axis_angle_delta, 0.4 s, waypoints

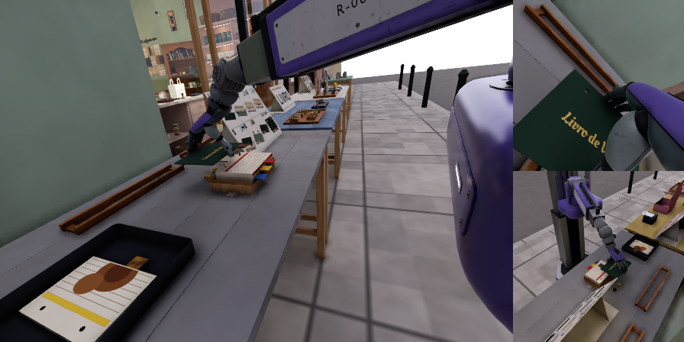R 678 -126 906, 2 -11 -99, 97 23 0, 93, tips 15 -22 117, 21 115 113, 4 115 117, -12 114 114, -28 105 96. Base. Camera 176 306 1107, 57 -73 -39, -81 -57 -12

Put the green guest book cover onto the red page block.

position: -6.1 -7.6 -1.1; rotation: 0.48 0.88 0.00 0.5; thumb: 0.0 2.5 0.7; index: 0.0 -1.7 0.6; middle: 0.0 -0.9 0.2; ring: 0.1 -0.5 0.2; little: 0.0 0.0 0.0
